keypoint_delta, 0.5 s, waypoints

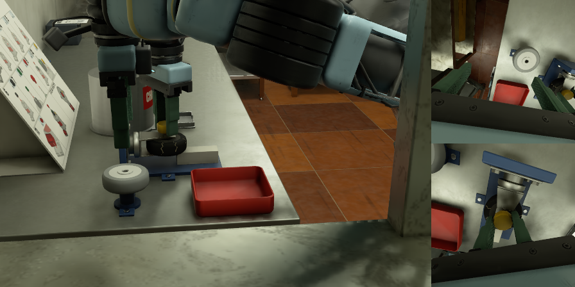R -93 370 1045, -1 100 -1, -57 0 82, 31. L -135 291 826, 1 100 -1, -10 1 100, 110. Camera 451, 0 36 93, 100 1 0

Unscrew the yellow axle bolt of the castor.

R501499499506500493492500507 L500500500
